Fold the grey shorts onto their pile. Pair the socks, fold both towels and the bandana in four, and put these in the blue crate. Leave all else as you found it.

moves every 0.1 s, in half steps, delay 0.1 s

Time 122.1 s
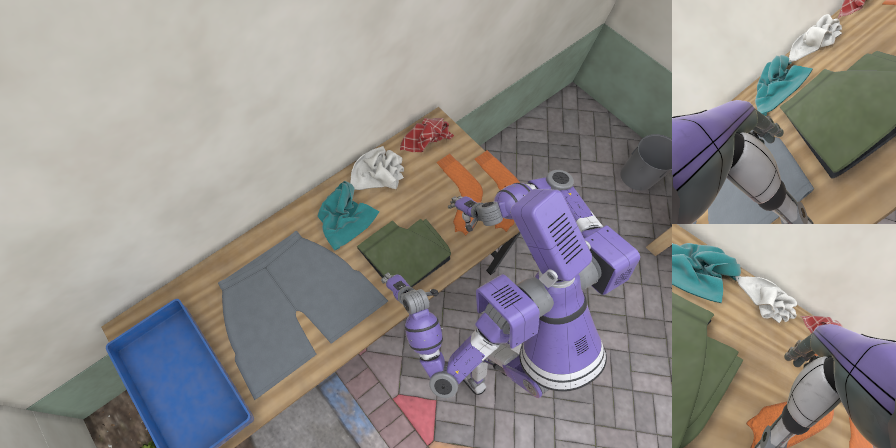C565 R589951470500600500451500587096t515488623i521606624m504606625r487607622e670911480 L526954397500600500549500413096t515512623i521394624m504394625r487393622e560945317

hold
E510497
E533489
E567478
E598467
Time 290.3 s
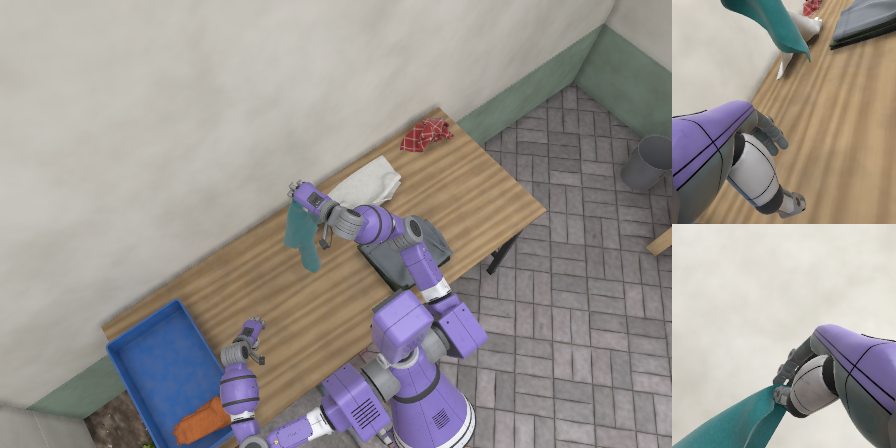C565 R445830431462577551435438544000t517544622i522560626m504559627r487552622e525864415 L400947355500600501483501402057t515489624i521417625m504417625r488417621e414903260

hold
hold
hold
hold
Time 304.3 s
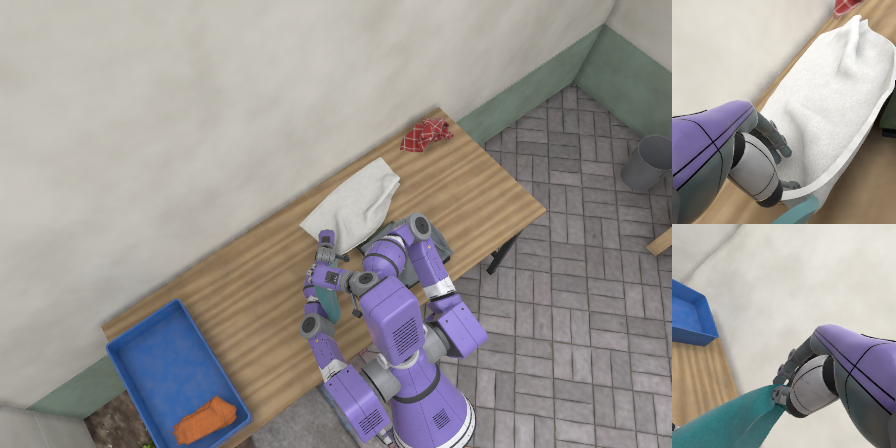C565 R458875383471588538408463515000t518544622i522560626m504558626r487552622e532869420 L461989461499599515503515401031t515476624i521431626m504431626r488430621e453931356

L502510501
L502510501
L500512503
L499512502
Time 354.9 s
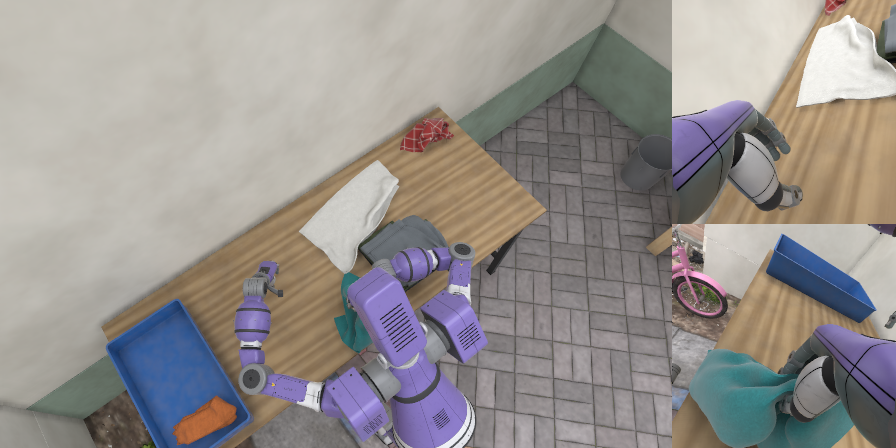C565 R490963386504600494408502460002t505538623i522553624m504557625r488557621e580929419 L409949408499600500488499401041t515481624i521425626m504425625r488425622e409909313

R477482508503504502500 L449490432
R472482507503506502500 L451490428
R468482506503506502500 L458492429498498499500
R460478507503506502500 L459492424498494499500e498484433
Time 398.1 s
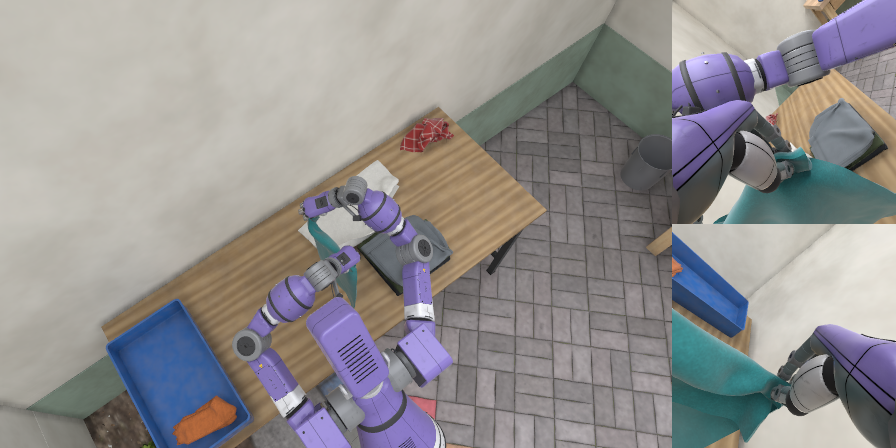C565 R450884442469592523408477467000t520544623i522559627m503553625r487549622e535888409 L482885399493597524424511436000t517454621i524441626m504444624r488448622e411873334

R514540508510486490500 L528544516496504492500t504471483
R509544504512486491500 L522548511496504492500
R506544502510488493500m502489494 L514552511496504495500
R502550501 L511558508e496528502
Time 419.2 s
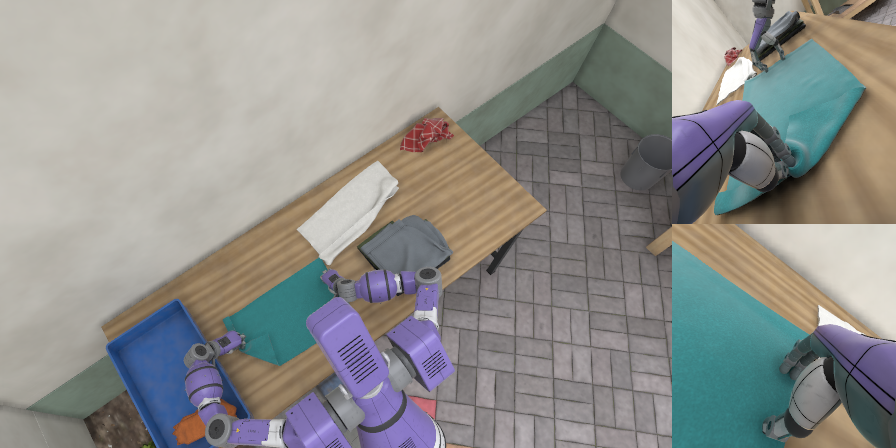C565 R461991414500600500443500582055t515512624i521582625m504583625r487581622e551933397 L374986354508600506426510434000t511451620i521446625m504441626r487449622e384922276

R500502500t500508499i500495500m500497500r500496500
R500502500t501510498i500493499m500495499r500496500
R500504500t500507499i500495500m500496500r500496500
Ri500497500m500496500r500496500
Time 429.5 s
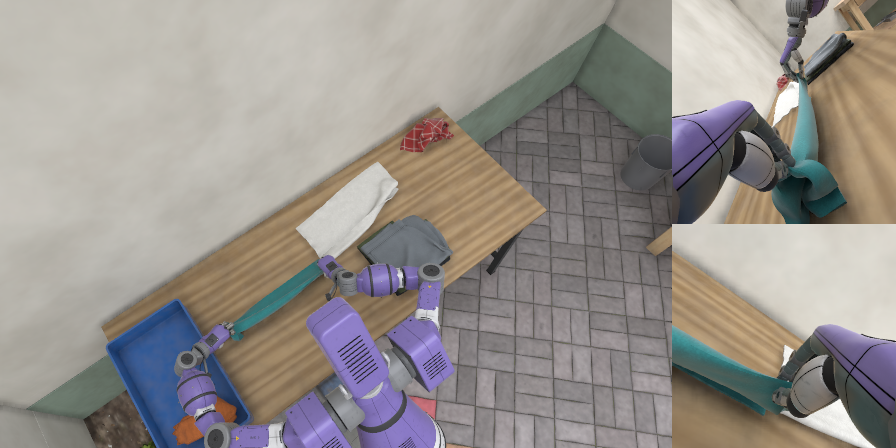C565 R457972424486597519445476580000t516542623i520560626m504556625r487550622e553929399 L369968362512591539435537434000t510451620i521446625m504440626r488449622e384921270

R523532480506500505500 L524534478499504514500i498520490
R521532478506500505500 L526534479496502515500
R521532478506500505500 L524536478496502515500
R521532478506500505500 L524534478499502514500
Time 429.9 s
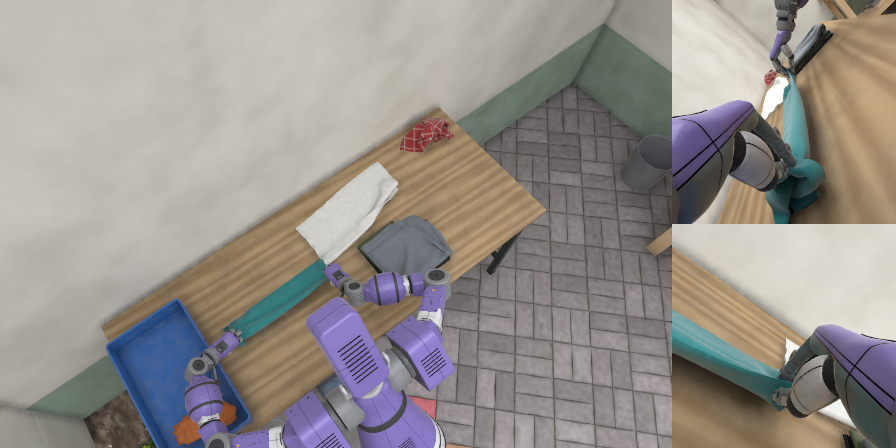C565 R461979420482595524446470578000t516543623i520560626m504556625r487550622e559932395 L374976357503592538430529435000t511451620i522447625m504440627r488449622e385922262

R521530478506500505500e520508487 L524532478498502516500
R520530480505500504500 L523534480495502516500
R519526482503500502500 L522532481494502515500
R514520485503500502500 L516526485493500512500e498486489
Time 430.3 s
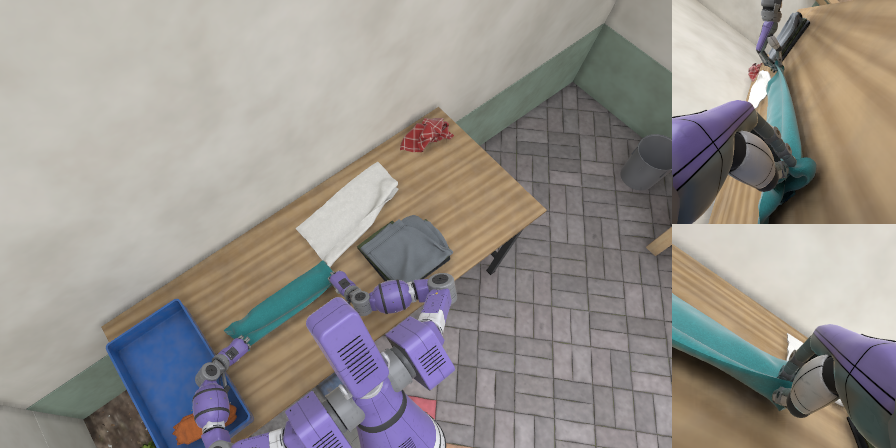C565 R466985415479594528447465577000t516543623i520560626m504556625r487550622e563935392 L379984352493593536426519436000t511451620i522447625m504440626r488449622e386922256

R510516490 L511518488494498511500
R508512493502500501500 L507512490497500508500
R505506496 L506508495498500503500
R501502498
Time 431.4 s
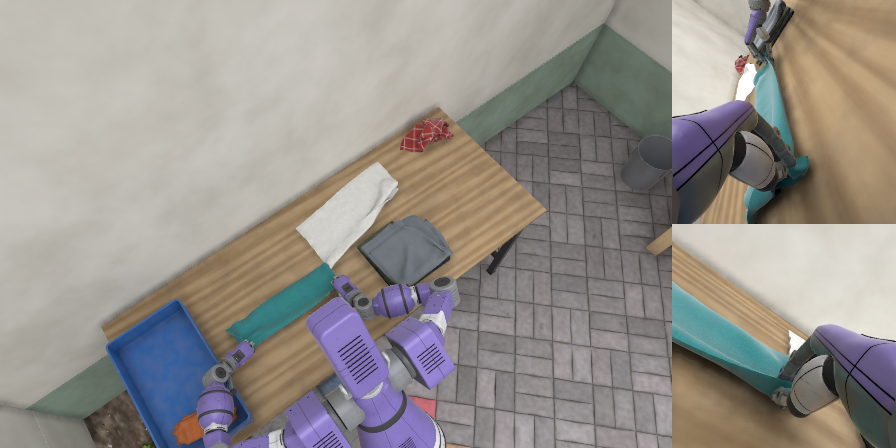C565 R468989413478593530447463576000t516543623i520560626m504556625r487551622e565936390 L381987350486593533425512435000t511451620i523447625m504440627r488449622e386919254

R502500501t499492502i503498499m500502500r500507500 Lt505514504i498495501
Rt498493502 Lt506515505i499494501
Rt499493501i501501499m500503500r500503500 Lt505512502i499495500m501500499r500498500
R501500498t499494500i500503500m500503500r500503500 Lt501505500i500496500m500497499r500496500
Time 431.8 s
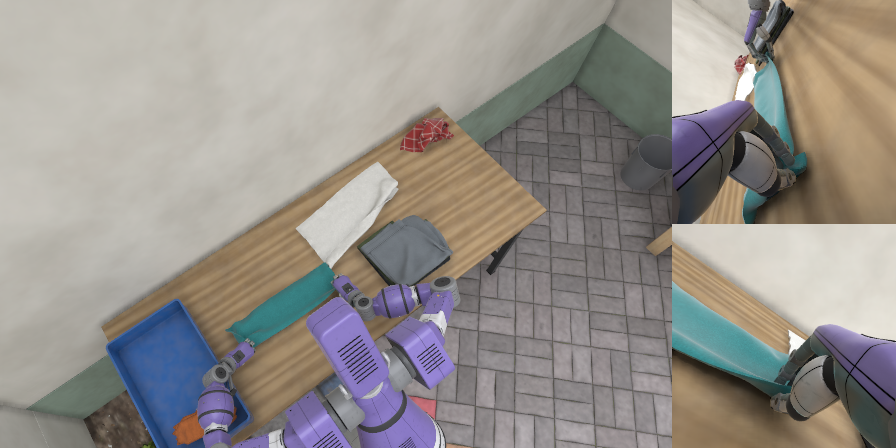C565 R468989413478593530447463576008t515535625i521558625m504558625r487559622e565936390 L381987350486593533425511435007t515464624i521442625m504442626r488442622e386919254

R502498497t500499500i500502500m500502500r500502500 Lt499500500i500499500m500498500r500498500
R502498497t500497499i500505500m500505500r500505500 L500498497t499502499i500496500m500494500r500494500
R502498497t500499500i500503500m500503500r500503500 Lt499501500i500497500m500497500r500497500
R504498495t500495500i500507500m500506500r500507500 Lt500506500i500493500m500493500r500493500
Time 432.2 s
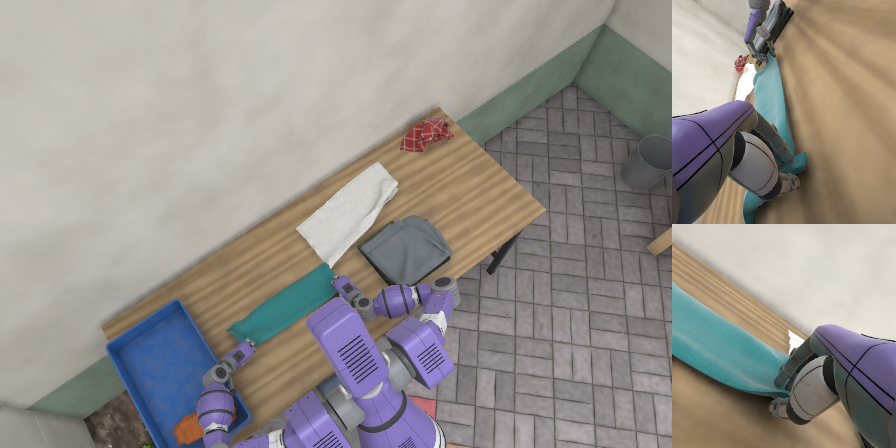C565 R468988413478593530447463576015t515531625i521561625m504562625r487562622e566936389 L381987349486593533425512435015t515469625i521439625m504439625r488438622e386919254

R505494494t500498500i500503500m500502500r500502500 L500496497t500502500i500498500m500498500r500498500
R507476490t500494500i500507500m500506500r500506500 L502478494t500507500i500494500m500493500r500494500
R508454489t500498500i500501500m500502500r500501500 L503460490t500502500i500499500m500498500r500499500
R510442487t500494500i500506500m500506500r500506500 L504448488498496499500t500506500i500494500m500494500r500494500
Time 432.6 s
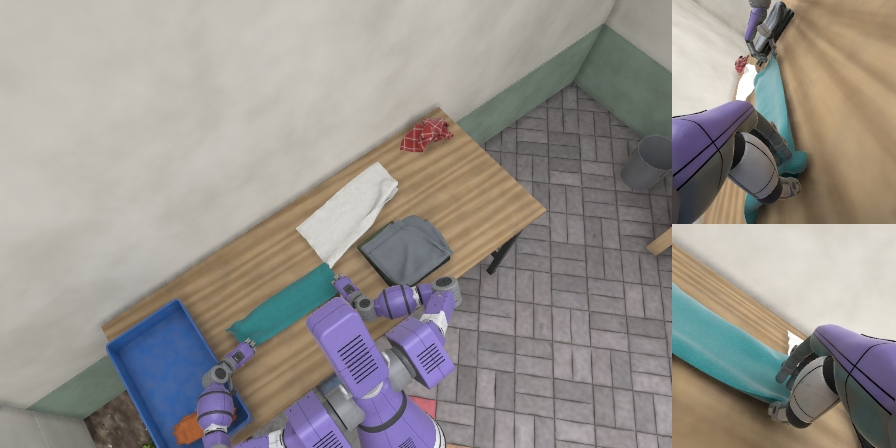C565 R469986411478593530447463576025t515527624i521567625m504567625r487567622e567935389 L381985349486593533425512435025t515473625i521433625m504433625r488433622e386918253

R510440487498500499500 L507444488500488497500
R508446489497498498500e506472515 L510448490501480496500
R509450492498498496500i500501500e506470515 L510452490500476493500
R509456492498498496500t501496500i500503500m500503500r500503500 L510456490500474493500t500503500i500497500m500497500r500497500
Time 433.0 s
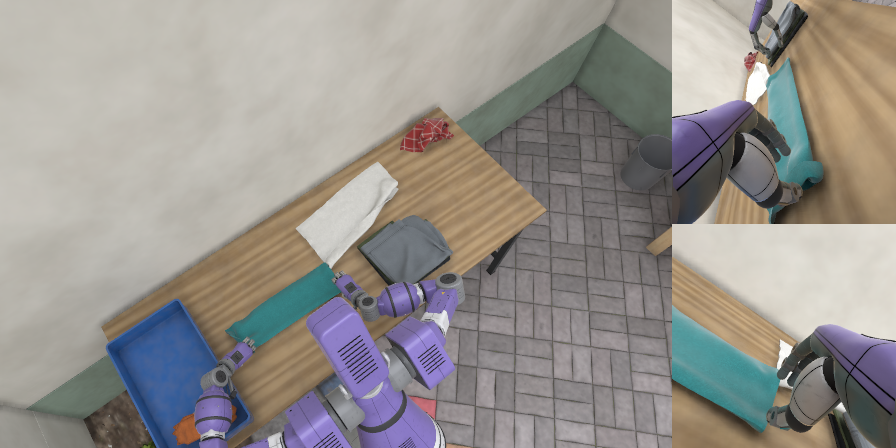C565 R471973408478593529447464576036t514522624i521573625m504572625r487573622e569930392 L383974346485594531431512429036t515478625i521428625m504428625r488427622e386911247

R508458493497498498500 L510460490500472493500t500503500
R508462493497498498500 L510464490500472493500
R508464496497500498500t500498500i500502500m500502500r500502500 L510466490500472493500t500502500i500498500m500499500r500498500
R508468496497500498500t500497500i500503500m500503500r500503500 L512470491500472493500t500503500i500497500m500497500r500497500
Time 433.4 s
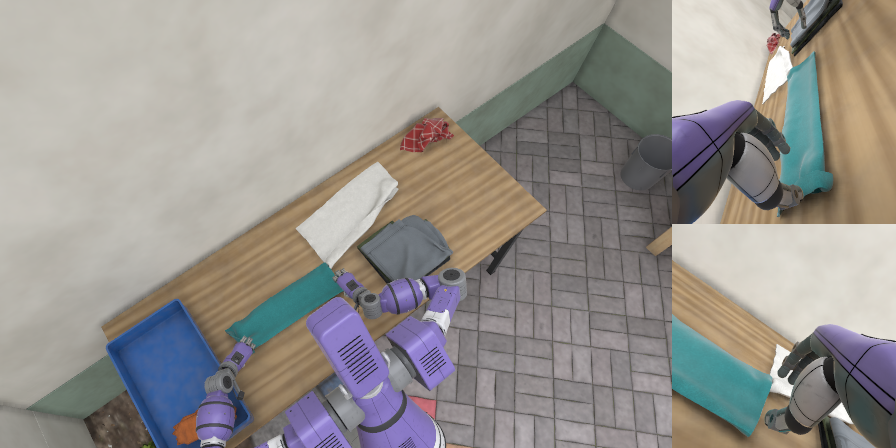C565 R473964407480594527445466576042t515518624i521575625m504575625r487576622e571925393 L385965344483595528448516416041t515481625i521425625m504425625r487424622e387904241

R507474498497498498500 L512474491500472493500
R506482499498498496500 L510480493499476494500
R503488500 L509484494501480496500
R502494501498500499500 L508492496501484496500
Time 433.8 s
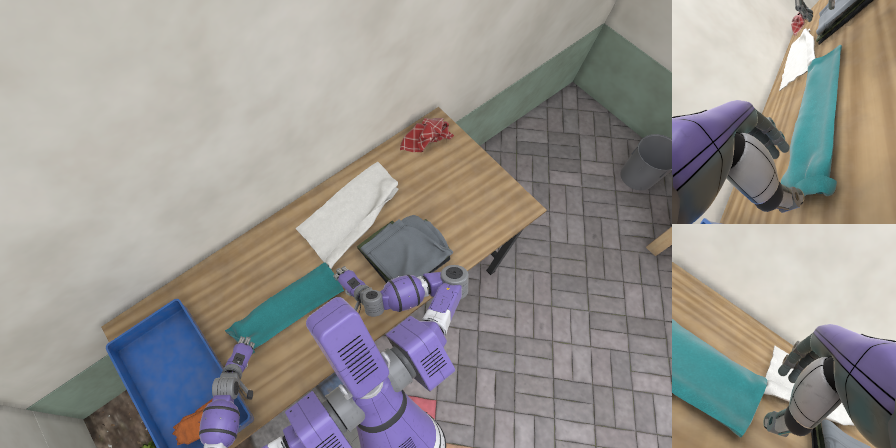C565 R475959406482595525443469576047t515516624i521578625m504578625r487578622e572922394 L387959342482595525466518407046t515484625i521422625m504422625r487422622e388899237

R502496501 L505496496500488497500
R502498501498500499500 L503498500
hold
L500500500
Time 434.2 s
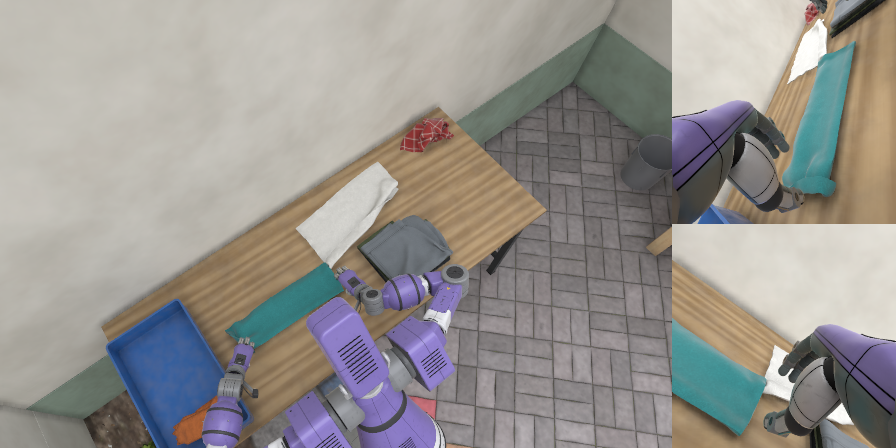C565 R475958406482596524443471577047t515516624i521578625m504578625r487578622e572921395 L388958341482596523475518405047t515484625i521422625m504422625r487422622e389898235

hold
L500500500
L501500506498504499500
L502502511496510499500t500498500i500503500m500503500r500503500
L501504518491518498500t500494500i500502500m500501500
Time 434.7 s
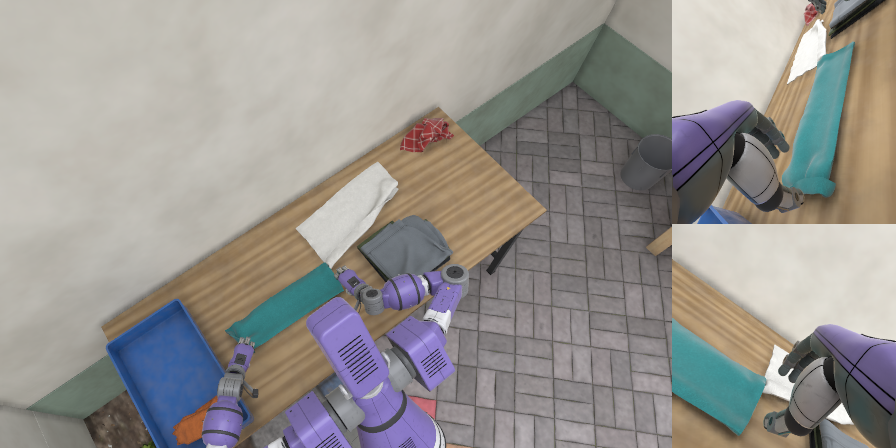C565 R475957406483596524443471577047t515516624i521578625m504578625r487578622e572921395 L388958341483596523474518405047t515484625i521422625m504422625r487422622e389898236

L503508522490522497500t500497500m500502500
L504512525490524497500t500496500i500502500r500503500
L505516526488526496500t501489498i500507499m500504499r500504500
L505520526487526498500t500498500i500504500m500504500
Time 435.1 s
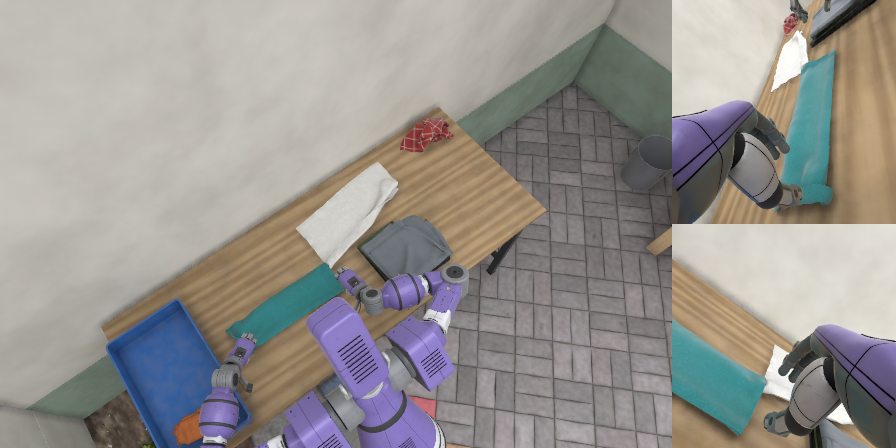C565 R475958406483596524443471577047t515516624i521578625m504578625r487578622e572921395 L389960346487597518460512409041t515480625i521424625m504424625r487425622e386904243

L502524527487526498500t500494499i500504500m500502500r500504500
L502530527487528498500t501485496i500509498m500505499
L502532524488528499500t500499500i500504500m500503500r500504500e490524557
L502536524487528498500m500504500
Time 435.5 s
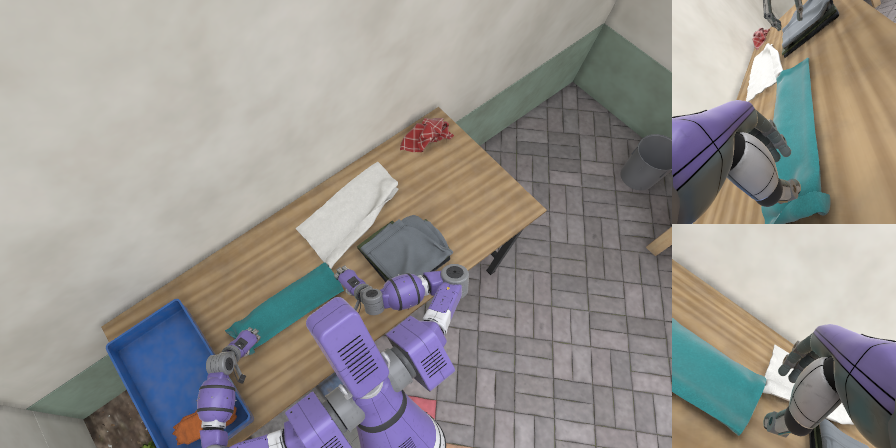C565 R475958406483596524443471577047t515516624i521578625m504578625r487578622e572921395 L390965351493599511442504418026t515471623i521431625m504428625r488430622e383912255

L500536523487526498500t499506502i500500501m500503501r500504500
L503538522487526498500m500504500
L502540521488526499500t500498500m500500501
L500542520491518498500t501488497i500506498m500502499
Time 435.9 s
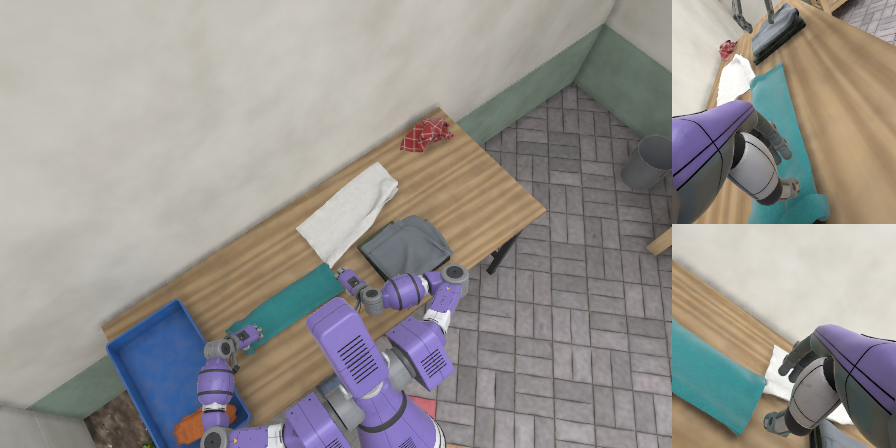C565 R475957406483596524443471577047t515516624i521578625m504578625r487578622e572921395 L391973356496600502427499432023t515472624i521434625m504433625r488434622e382918268

L501546518494512498500t500497500i500503500m500504500r500503500
L501548516t500497500i500502500m500502500
L500546513t501489497i500506499m500505499
L498538509t500502501i500500501m500502500
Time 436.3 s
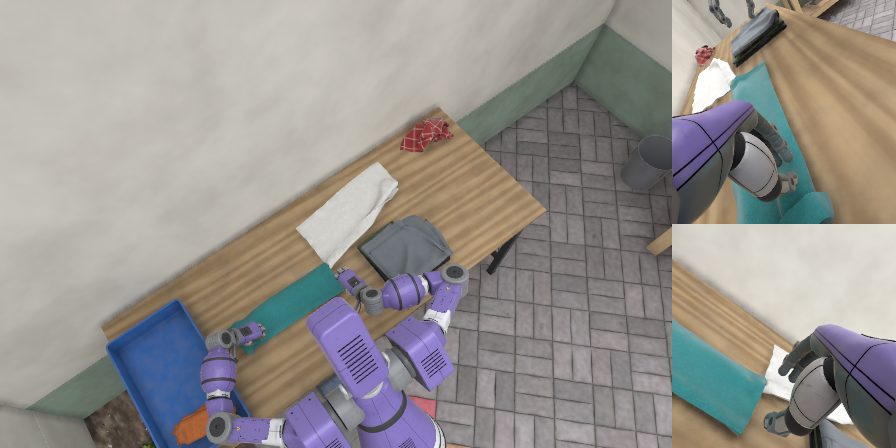C565 R475958406483596524443471577047t515516624i521578625m504578625r487578622e572921395 L391983360498600498420497440014t515467623i521438625m504436625r488436622e384923278

L498526506t500493498i500504499m500503499r500504500
L500514503t499508503i500497502m500500501r500501500
Li500498501
L500500500
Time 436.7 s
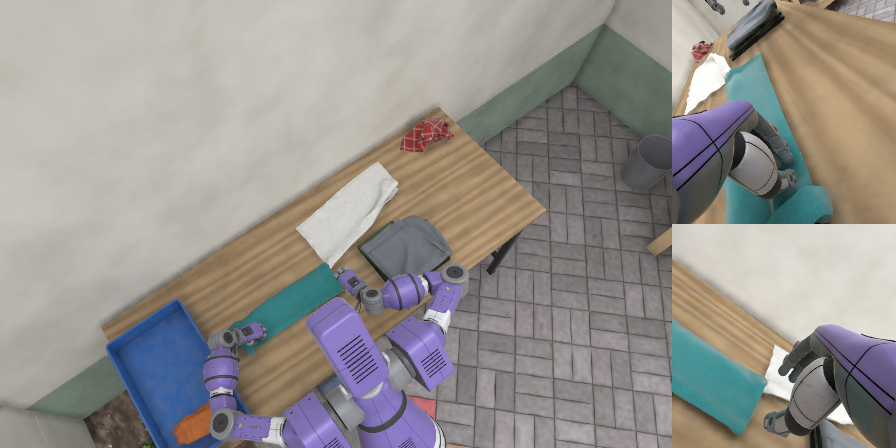C565 R475958406483596524443471577047t515516624i521578625m504578625r487578622e572921395 L391989361497600498420497440007t516462623i521441624m504438624r488439622e386926280

Lr500499500
Lt500501500
hold
L500502500
hold
L500502500
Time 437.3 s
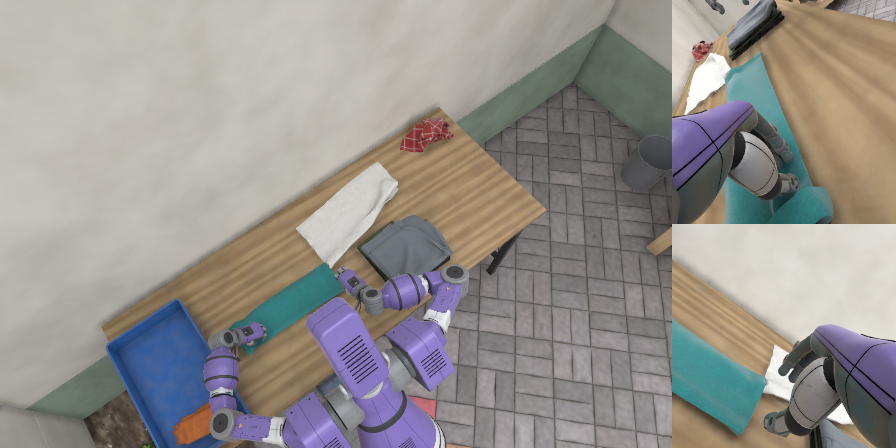C565 R475958406483596524443471577047t515516624i521578625m504578625r487578622e572921395 L391989361497600498420497440015t515468624i521438626m504438625r488438622e386926280

L500502500
L500504500
L498504499t500503500i500497500m500497500r500497500
L495502496t500501500i500499500m500500499r500499500
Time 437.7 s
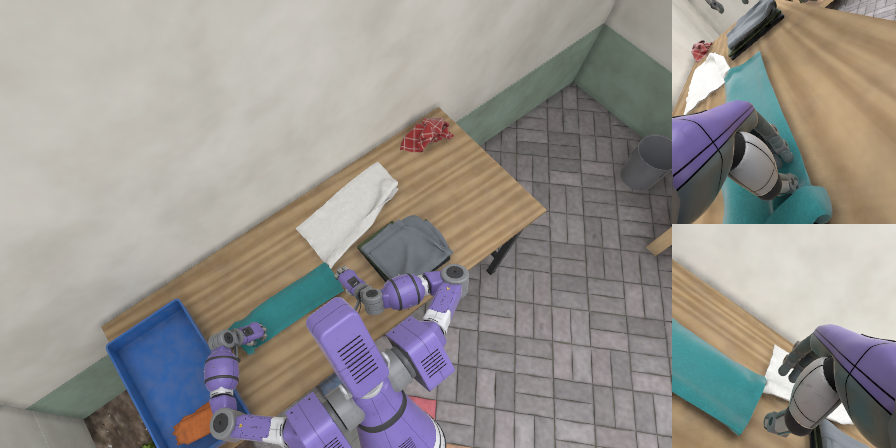C565 R475958406483596524443471577047t515516624i521578625m504578625r487578622e572921395 L391990361497600498420497440015t515468624i521438626m504438625r488438622e386926280

L494502495t500506500i500494500m500495500r500495500
L494502495t500505500i500497500m500498500r500499500
L495502496t500509500i500493499m500495500r500495500
L495502496m500497500r500498500
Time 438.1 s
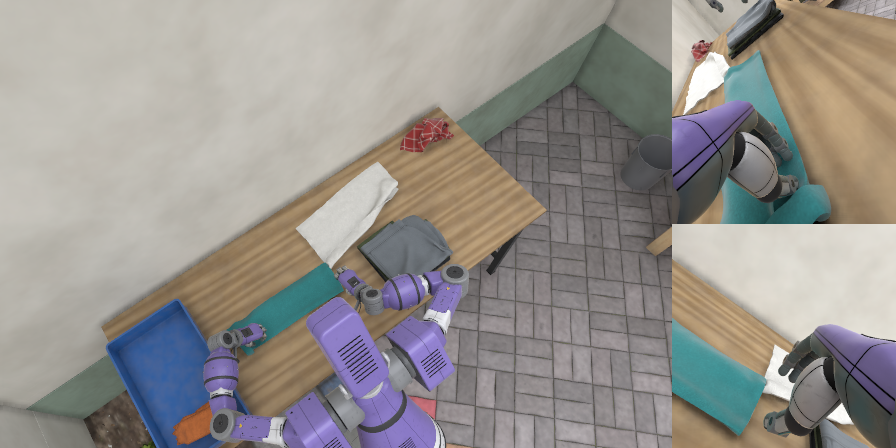C565 R475958406483596524443471577047t515516624i521578625m504578625r487578622e572921395 L390990360497600498420497440020t515470624i521435625m504435625r487434622e386926280

L494502495t500511500i500491499m500494500r500494500
L494502495t500510501i501493501m500495501r500497500
L494502495t500514500i501489500m500491500r500493500
L494502495t500511501i501493501m500492501r500497500
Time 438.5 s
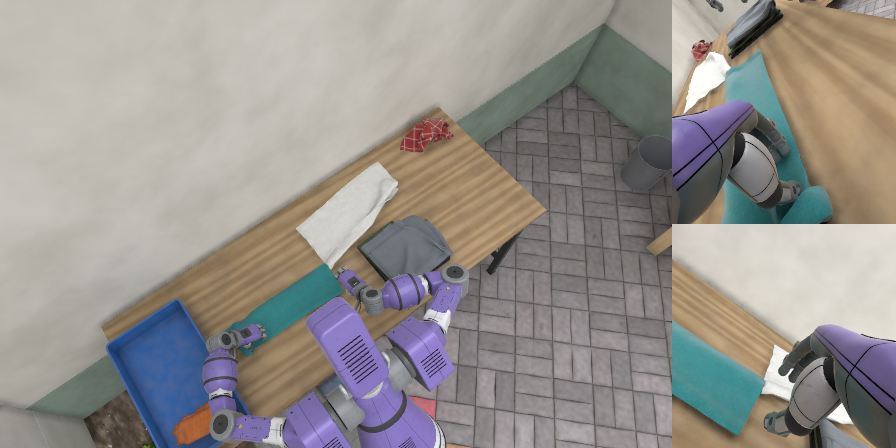C565 R475958406483596524443471577047t515516624i521578625m504578625r487578622e572921395 L389990360497600498420497440033t515477624i521427624m504430625r487429622e386926279

L494502495t501516500i500490500m500488500r500493500
L494502495t501512500i500494500m500492500r500497500
L494502495t501517499i499490499m500488499r500492500
L494502495t500512499m500492500r500496500
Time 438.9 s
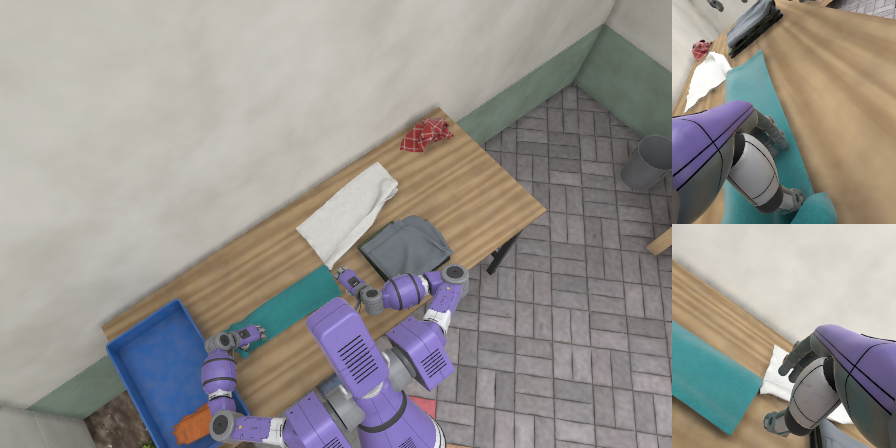C565 R475958406483596524443471577047t515516624i521578625m504578625r487578622e572921395 L388990359497600498420497440053t515487624i521418625m504419625r487423622e386926279

L494502495t500515499i499490500m500489500r500492499
L495502494t500513499i500492500m500491500r500493499
L495502494t500513499i500492500m500491500r500493500
L494502495t501512499m500492500r500498500
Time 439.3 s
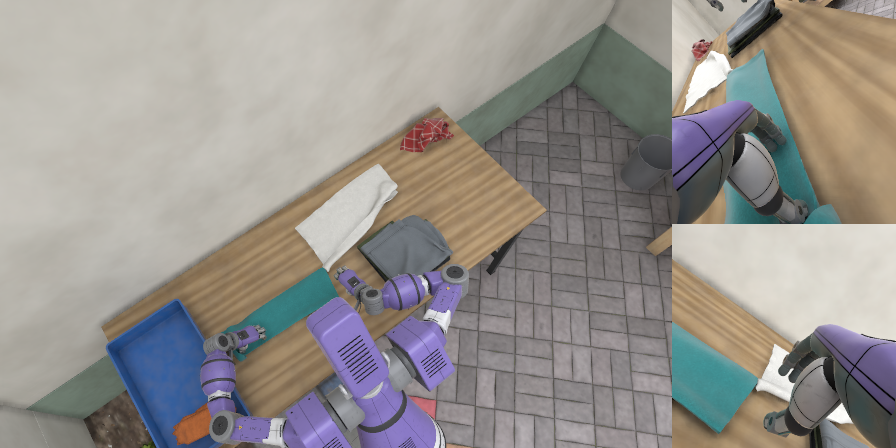C565 R475958406483596524443471577047t515516624i521578625m504578625r487578622e572921395 L386990358497600498420497440074t515498623i521408625m504409625r487415621e385926278

L494498495t500504500i501500500m500498500r500499500
L494494495t500499501i500501501m500501501r500494500
L494494495r500493500
L494496498t500498501
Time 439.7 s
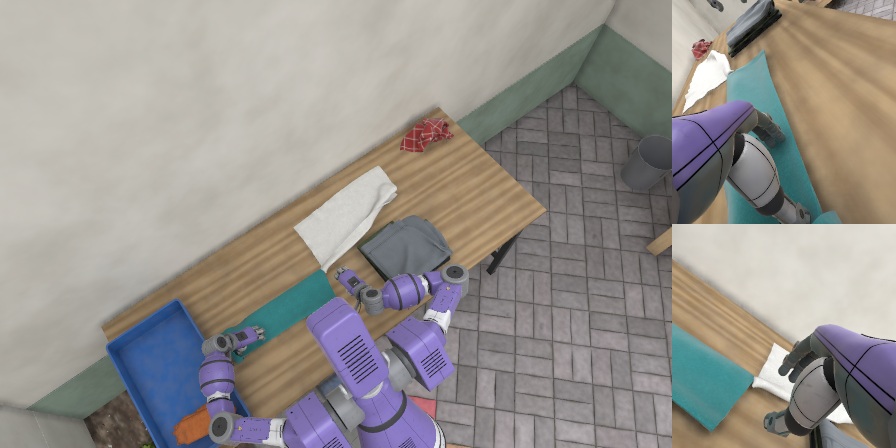C565 R475958406483596524443471577047t515516624i521578625m504578625r487578622e572921395 L385990357497600498420496440082t515502624i521405625m504404625r487411622e385926278

L494498498t500503500i500497500m500498500r500495500
L495500496t500503500i500499500m500499500r500498500
L494502495t500509500i500495500m500495500r500494500
L494504495i500498500m500499500r500499500
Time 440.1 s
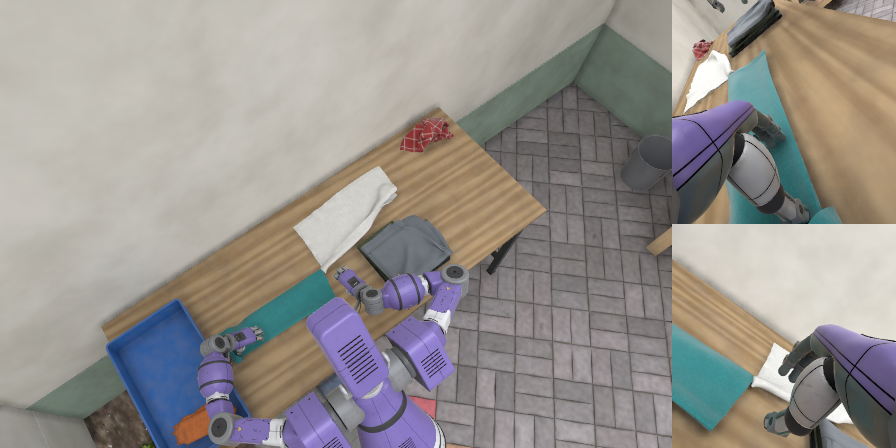C565 R475958406483596524443471577047t515516624i521578625m504578625r487578622e572921395 L384989356497600498420496440082t515501625i521404625m504404625r487404622e385925277

L494504495t500510498i500495500m500494500r500494500
L495502496t501509498i500496500m500495500r500495500
L495502496t501508498
Lt501505498
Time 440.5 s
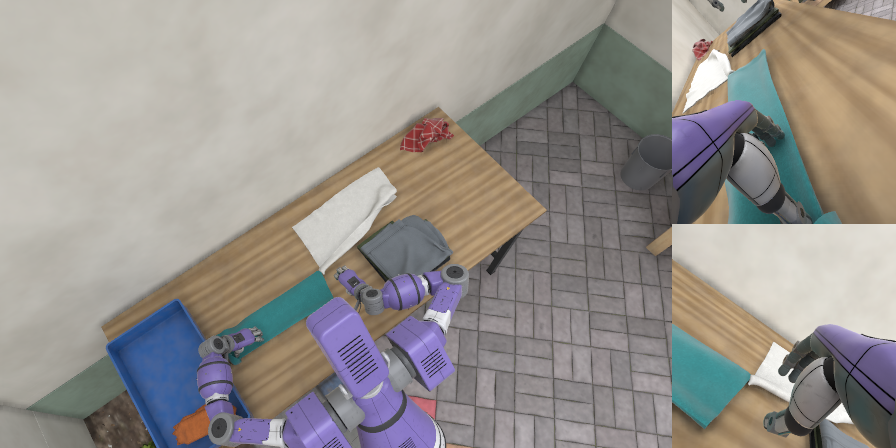C565 R475958406483596524443471577047t515516624i521578625m504578625r487578622e572921395 L383989355497600498420496440095t515509624i521398625m504399626r487398622e385925277

Lt501502499
Lt501500499
Lt501499500
Lt501498501
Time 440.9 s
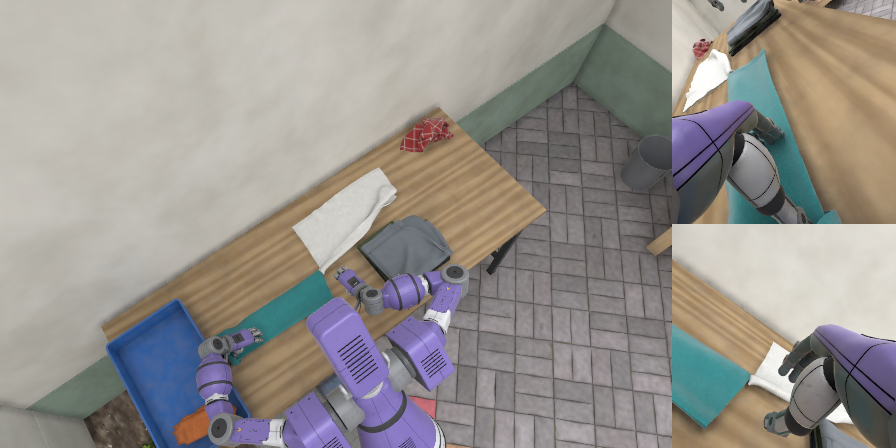C565 R475958406483596524443471577047t515516624i521578625m504578625r487578622e572921395 L382990355497600498420496440096t516512622i521398626m504397626r487396622e385925277

Lt500496501
R493504500 Lt500495501
R480508500497500498500 Lt500495501
R466512499495500496500 Lt500495501
